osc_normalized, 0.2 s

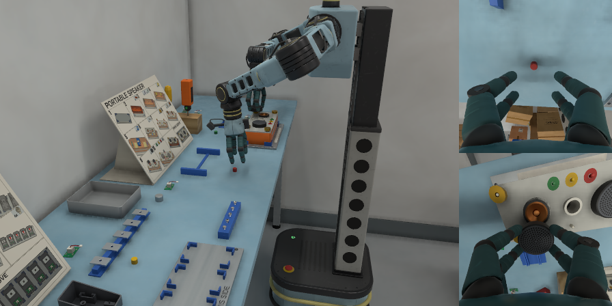R 330 -97 106, 0 -1 -100, 17 98 -1, 39, tips 19 -27 130, 19 28 131, -19 29 131, -19 -27 131. L 317 339 61, -14 -2 -99, 9 -100 1, 56, tips 19 36 131, 19 -36 131, -19 -36 131, -19 36 131. Base. Camera 64 1582 597, 21 -90 -39, -98 -22 -1

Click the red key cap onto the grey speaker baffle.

[0.000, 0.000, 0.000, 0.000, 0.000, 0.000, 0.56, 0.000, 0.000, 0.000, 0.000, 0.000, 0.000, 0.000, 0.000, 0.000, 0.000, 0.000, 0.000, 0.000, 0.000, 0.000, 0.000, 0.000, 0.000, -0.01, 0.000, 0.000, 0.000, 0.000, 0.000, 0.000, 0.000, 0.000, 0.000, 0.000, 0.000, 0.000, 0.000, 0.000, 0.000]
